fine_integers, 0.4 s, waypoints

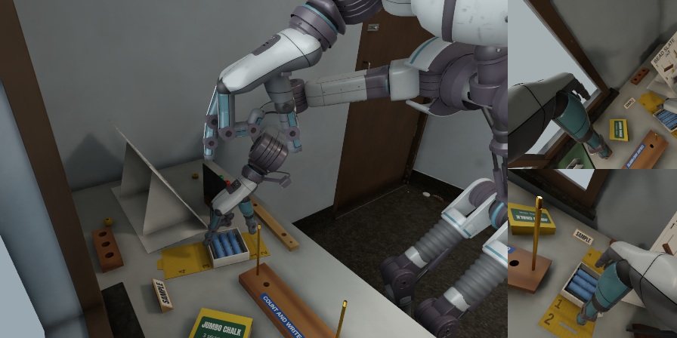R 770 -43 838, 2 1 -100, 98 19 2, 79, tips 21 -9 153, 21 127 154, 8 54 93. L 773 205 1211, 0 0 -100, -100 0 0, 79, tips 22 11 153, 22 -121 154, 9 -54 93. Base. Camera 874 630 1400, -21 -86 -46, -97 23 2
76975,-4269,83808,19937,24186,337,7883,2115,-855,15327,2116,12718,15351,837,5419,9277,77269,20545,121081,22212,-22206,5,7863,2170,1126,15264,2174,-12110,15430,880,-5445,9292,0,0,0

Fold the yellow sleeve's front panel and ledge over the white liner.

72425,-3664,84008,15094,27201,1739,5533,2133,886,15356,2124,10982,15498,839,5440,9238,77540,19001,118903,22217,-22207,1,5442,2181,-638,15316,2179,-10265,15133,882,-5444,9280,-5,-17,4
